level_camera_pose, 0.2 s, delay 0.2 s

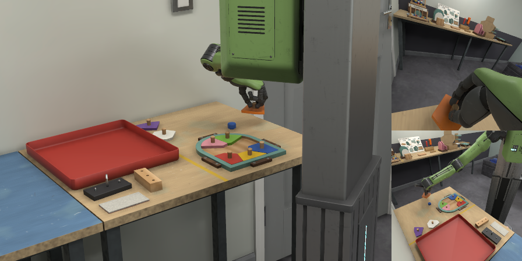R 161 653 2025, 10 96 27, 99 -9 -6, 8, tips 15 36 124, 24 59 125, 6 58 125, -10 40 62. Base. Camera 727, -1 34 94, 100 4 0
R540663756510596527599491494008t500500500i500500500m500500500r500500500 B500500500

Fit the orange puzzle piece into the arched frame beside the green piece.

R542661761505593536596486523000t500504499i500499500m500498499r500500501
